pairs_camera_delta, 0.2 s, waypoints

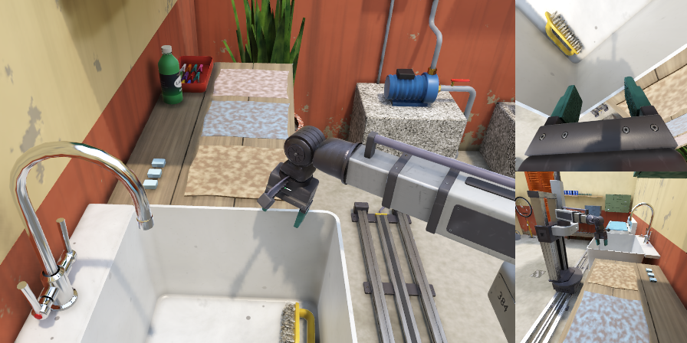R 59 88 988, -19 75 63, -87 -43 25, 69. Base. Camera 1559, 0 -80 -60

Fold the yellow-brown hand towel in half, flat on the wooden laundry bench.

position x=+9 y=-41 z=+46 rotation rx=+2.4 ry=-7.2 rz=+1.3 grip=+5 | base forward=+0 left=+0 turn_left=+0.0
